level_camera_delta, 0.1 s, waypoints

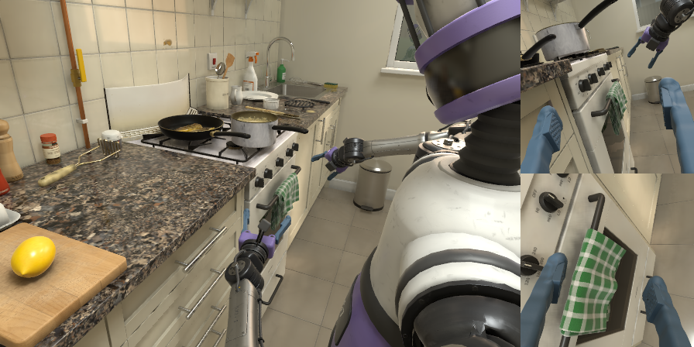R 265 486 1186, -29 61 74, 69 67 -28, 80. L 38 475 780, 24 -17 95, 97 0 -25, 100. Camera 1325, 2 40 92, 100 -4 0

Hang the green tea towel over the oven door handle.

R505498500500500500500 L500500500500500500500
